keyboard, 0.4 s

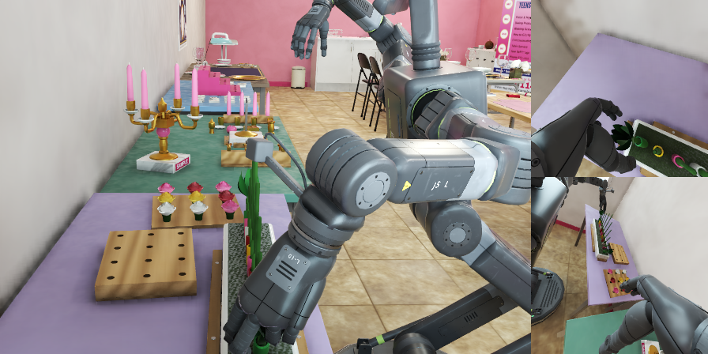R 147 104 1583, 0 100 0, -53 0 -85, 96, tips 15 -12 123, 21 106 124, 4 106 125, -13 107 122, -28 104 102. L 7 347 564, -4 81 59, 60 -45 66, 75, tips 14 -1 124, 24 -91 126, 7 -92 126, -10 -40 66, -22 -39 60. Base. Camera 501, 1 29 96, 100 -3 0

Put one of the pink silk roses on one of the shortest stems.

L> a7 r34 s8 e1 j1
